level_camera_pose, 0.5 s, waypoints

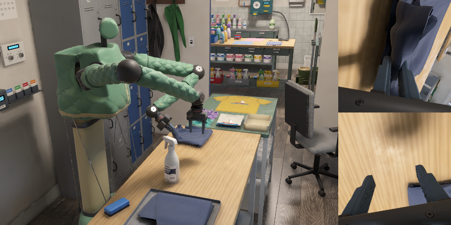R 137 829 1915, 0 100 0, -94 0 35, 64. L 9 964 2226, 73 63 -27, 59 -78 -22, 12. Base. Camera 1861, -1 35 94, 100 3 0
R534707729500600500406500535064 L502741807573563473559422478012 B500500500

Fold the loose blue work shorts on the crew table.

L500739807569567474563426477055
